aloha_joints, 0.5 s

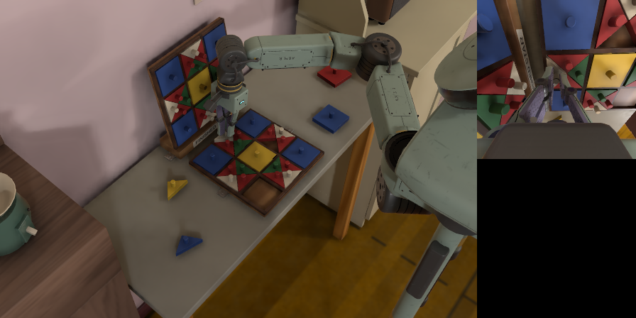R joints 54 97 -83 103 -78 91 -38, 724 6 54, 0 9 -100, -100 4 0, 10. Torso joints 593. Base. Camera 56 736 1133, 41 -48 -77, -77 -64 -1
[0.938, 1.692, -1.444, 1.791, -1.368, 1.594, -0.665, 0.08, 0.593, 0.000, 0.000, 0.000]

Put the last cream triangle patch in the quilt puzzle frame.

[0.939, 1.679, -1.460, 1.797, -1.384, 1.581, -0.664, 0.00, 0.593, 0.000, 0.000, 0.000]
